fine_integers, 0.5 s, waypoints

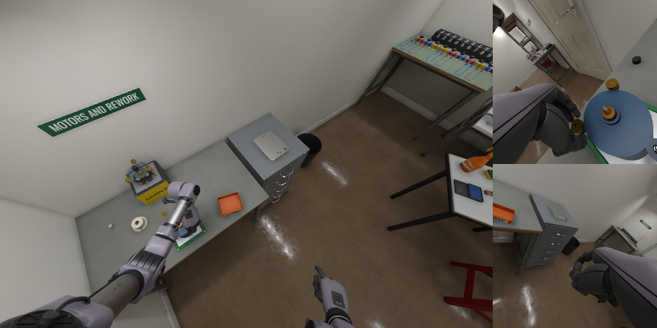R 231 -251 246, 0 0 -100, 100 0 0, 0, tips 32 78 94, 26 110 121, 5 41 64, -11 37 59, -27 36 54. L 309 338 105, 1 0 -100, 80 59 1, 31, tips 15 -24 125, 22 -70 125, 5 -70 125, -11 -40 66, -27 -38 59. Base. Camera 223 21 1019, 47 15 -87, 31 -95 0
23140,-25068,24646,22174,22214,-52,0,3246,7819,9428,2645,11009,12119,500,4067,6366,-1122,3743,5869,-2686,3626,5427,30854,33786,10467,14096,27923,37,3104,1493,-2369,12452,2249,-6954,12545,500,-6992,12504,-1134,-4038,6553,-2703,-3754,5910,0,0,0

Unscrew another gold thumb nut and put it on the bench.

23107,-25027,24637,22184,22233,-36,0,3241,7814,9425,2652,11000,12085,500,4013,6408,-1109,3790,5840,-2659,3633,5419,30811,33846,10562,18582,25355,19,3115,1499,-2357,12453,2280,-7001,12547,500,-6987,12507,-1151,-4035,6563,-2736,-3757,5875,2,3,-1
